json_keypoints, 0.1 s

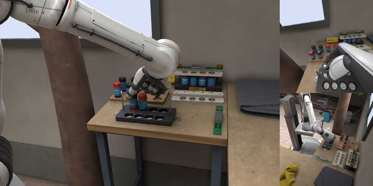R 491 -290 79, 27 61 -74, 90 -44 -3, 13, tips 22 41 176, 22 88 178, 9 64 89, -15 61 79, -31 59 72. Base. Camera -345 -410 438, 91 11 -39, 9 -99 -7
{"arm": {"points": [458.6, -363.5, 168.7, 475.9, -282.8, 80.0, 506.0, -297.4, 78.9], "thumb": [21.6, 41.2, 176.3], "index": [22.4, 88.0, 177.8], "middle": [9.3, 63.8, 89.2], "ring": [-14.6, 61.0, 79.3], "little": [-31.1, 59.2, 72.0]}, "base": [0.0, 0.0, 0.000]}

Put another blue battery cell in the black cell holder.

{"arm": {"points": [458.1, -363.2, 165.7, 481.5, -285.5, 76.8, 499.5, -294.2, 76.1], "thumb": [23.6, 59.7, 171.3], "index": [24.8, 71.4, 172.3], "middle": [9.3, 63.9, 89.1], "ring": [-14.9, 61.5, 78.9], "little": [-30.3, 58.8, 72.4]}}
